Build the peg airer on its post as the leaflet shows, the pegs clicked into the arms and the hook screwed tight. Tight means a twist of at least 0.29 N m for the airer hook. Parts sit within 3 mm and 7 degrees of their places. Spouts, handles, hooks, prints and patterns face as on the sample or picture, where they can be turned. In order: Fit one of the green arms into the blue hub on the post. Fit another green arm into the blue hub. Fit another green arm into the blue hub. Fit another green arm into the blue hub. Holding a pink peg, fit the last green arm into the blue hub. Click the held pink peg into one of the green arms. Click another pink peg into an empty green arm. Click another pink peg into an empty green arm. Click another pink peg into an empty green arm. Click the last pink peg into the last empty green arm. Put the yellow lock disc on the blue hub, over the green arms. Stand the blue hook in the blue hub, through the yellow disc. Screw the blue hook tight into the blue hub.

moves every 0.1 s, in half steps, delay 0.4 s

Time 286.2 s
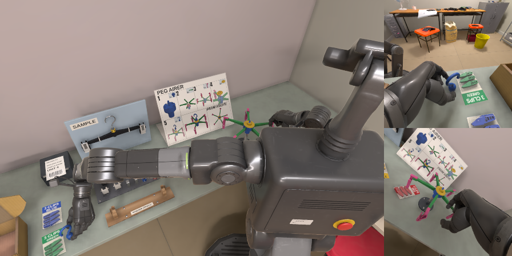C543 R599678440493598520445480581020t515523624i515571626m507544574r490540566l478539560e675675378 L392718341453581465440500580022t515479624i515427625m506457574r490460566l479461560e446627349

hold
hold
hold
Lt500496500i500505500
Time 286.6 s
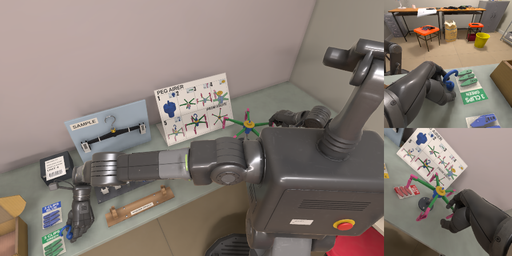C543 R599678440493598520445480581020t515523624i515571626m507544574r490540566l478539560e675675378 L391722340453581465440500580022t515479624i515427625m506457574r490460566l479461560e447632349

hold
Li500505500
Lt500497500i500505500
Lt500497500i500505500
Li500505500
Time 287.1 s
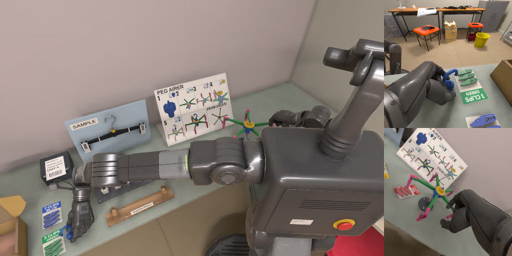C543 R599678440493598520445480581020t515523624i515571626m507544574r490540566l478539560e675675378 L391722340453581465440500580019t515477624i515429625m506457574r490460566l479461560e447633349

Lt499497500i500505500
Lt499496500i500505500
Lt500498500i500503499
Lt501493498i501508497m500500498r500500498l500500498
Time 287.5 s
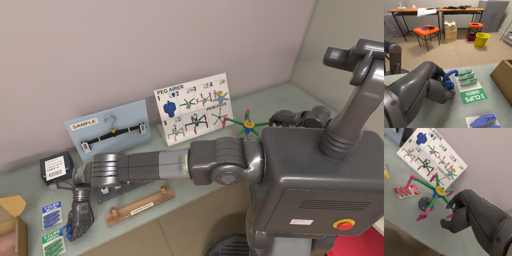C543 R599678440493598520445480581020t515523624i515571626m507544574r490540566l478539560e675675378 L391722340453581465440500580013t516474624i516434626m506457574r490460566l479461560e447633349

Lt502487496i502513495m500500497r500500497
Lt501486496i502513496l501500497
Lt501485496i502513496m500500497r500500497
Lm500500497r500500497l501500498
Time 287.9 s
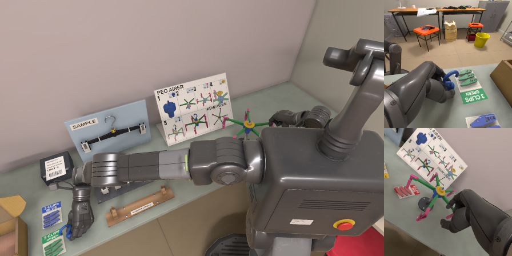C543 R599678440493598520445480581020t515523624i515571626m507544574r490540566l478539560e675675378 L391722340453581465440500580011t515473625i515437626m506457574r490460566l479461560e447633349

Lm500500497l500500498
Lm500500497r500500497l500500498
L502490501
L503484499m500500497r500500497l500500498
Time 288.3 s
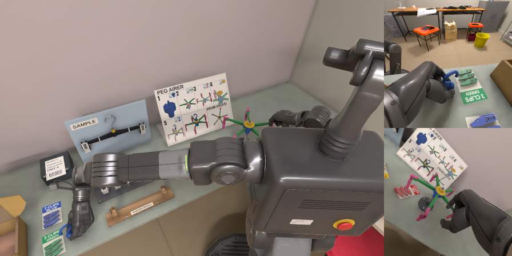C543 R599678440493598520445480581020t515523624i515571626m507544574r490540566l478539560e675675378 L391722340453581465440500580009t515472624i515439625m506456571r490460563l479460557e447633349

L503478499
L503474499m500500497r499499498l500499498
L502472501
L502470501
L503476502m500499498r500499499l500499499
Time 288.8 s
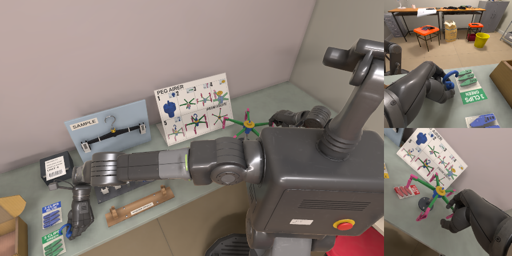C543 R599678440493598520445480581020t515523624i515571626m507544574r490540566l478539560e675675378 L391722340453581465440500580009t515472624i515439625m506456567r491460559l479460554e447631349

L502484501
L502492501
Lr500498499
hold
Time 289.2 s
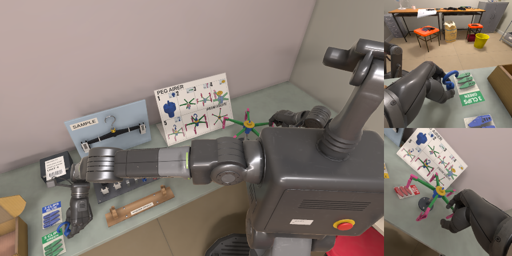C543 R599678440493598520445480581020t515523624i515571626m507544574r490540566l478539560e675675378 L391717340453581465440500580009t515472624i515438625m507456564r490459557l479459552e446626348

hold
L507486504500492500500
L513474510500482500500
L531458523500472500500
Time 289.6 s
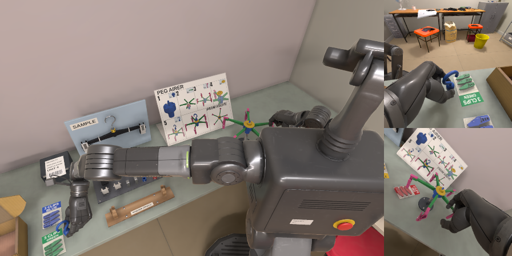C543 R599678440493598520445480581020t515523624i515571626m507544574r490540566l478539560e675675378 L391715340453581465440500580010t515472624i515438625m507455562r490458556l478459551e445624348

L550452534500466500500
L570448547500464500500
L582452554500466500500
L590458559500470500500
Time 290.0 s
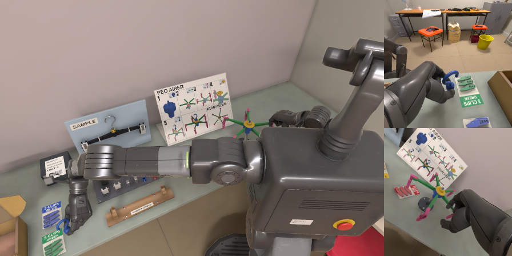C543 R599678440493598520445480581020t515523624i515571626m507544574r490540566l478539560e675675378 L392712341456581462434500575010t515472624i515438625m507455562r490457556l478459551e445624348

L594460561499472502500t502486496
L594464561500474500500
L596466562500474500500
L596470562500476500500
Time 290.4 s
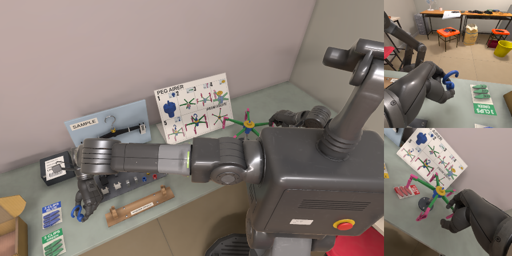C543 R599678440493598520445480581020t515523624i515571626m507544574r490540566l478539560e675675378 L406703350465581453419499558010t515472624i515438625m507455562r490457556l478459551e445618349

L597472563498478499500
L597474563500478500500
L599474564500478500500
L598474562500480500500
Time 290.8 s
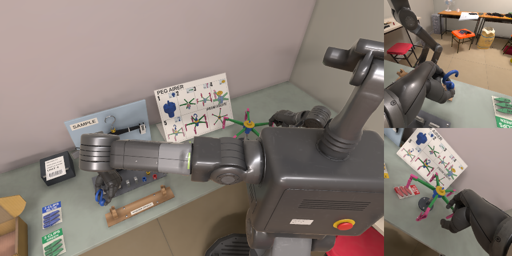C543 R599678440493598520445480581020t515523624i515571626m507544574r490540566l478539560e675675378 L424696362474581447410499543010t515472624i515438625m507455562r490457556l478459551e445613349

L598476562501480498500
L598476562500480500500
L597478563500480500500
L597480563500482500500
